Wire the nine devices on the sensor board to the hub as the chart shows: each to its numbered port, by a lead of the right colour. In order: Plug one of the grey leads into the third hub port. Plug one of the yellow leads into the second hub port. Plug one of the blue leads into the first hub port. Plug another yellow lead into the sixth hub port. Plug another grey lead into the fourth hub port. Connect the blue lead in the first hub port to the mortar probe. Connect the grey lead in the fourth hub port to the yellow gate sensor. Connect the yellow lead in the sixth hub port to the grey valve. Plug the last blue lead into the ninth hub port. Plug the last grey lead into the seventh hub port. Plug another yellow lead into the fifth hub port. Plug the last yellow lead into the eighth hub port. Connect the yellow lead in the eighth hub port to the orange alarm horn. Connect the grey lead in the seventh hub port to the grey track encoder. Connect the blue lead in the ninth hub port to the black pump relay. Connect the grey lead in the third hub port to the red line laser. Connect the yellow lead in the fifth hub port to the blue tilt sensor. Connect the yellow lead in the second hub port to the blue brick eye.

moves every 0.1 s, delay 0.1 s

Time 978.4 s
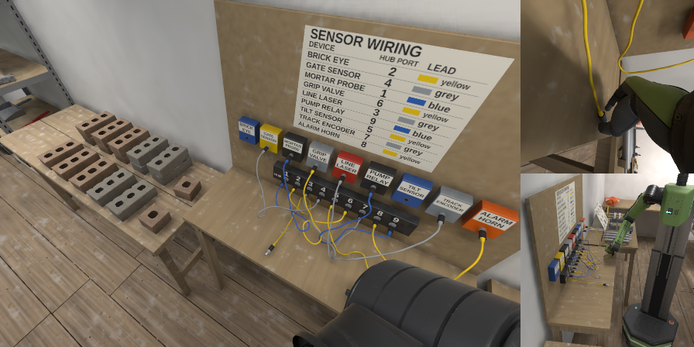C546 R607696286537572441586498551015t515526624i515569625m506543574r490540566e595610255 E466546

hold
Rt502500500i500499500
hold
Rt503499500
Rt502503500i500495500
Rt502504500i501494500
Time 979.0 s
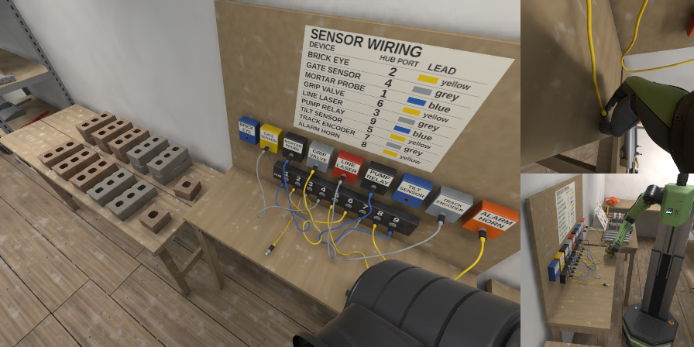C546 R607697286536572440586498551015t513526624i515569625m506543574r490540566e595611255 E466546

hold
Rt502505500i501492499
hold
Rt501504500i501492499
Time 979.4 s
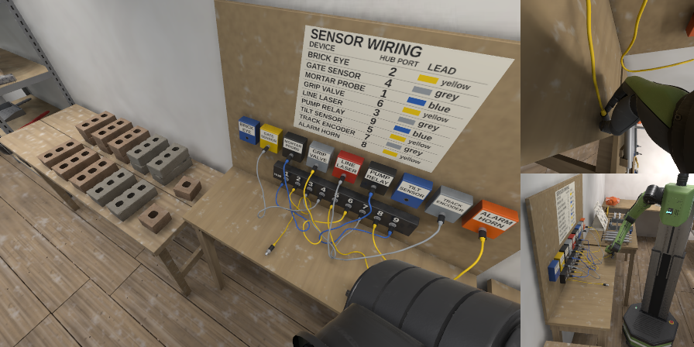C546 R607697286536572440586498551010t514529624i515565626m506543574r490540566e595611255 E466546

R500502500t501504500
Rt501505500i501493500
Ri501493500
Rt501505500i501492499
